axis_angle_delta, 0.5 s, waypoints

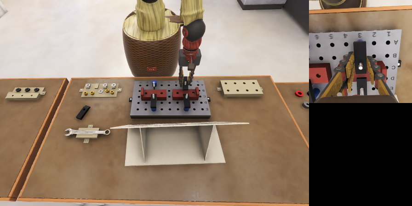R 376 182 93, 0 0 -100, 0 100 0, 27. Base. Camera 958 61 709, -59 -4 -81, -2 100 -4

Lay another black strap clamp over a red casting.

position: 0.0 0.0 -1.0; gripper: 2.0
base: 0.0 0.0 0.0
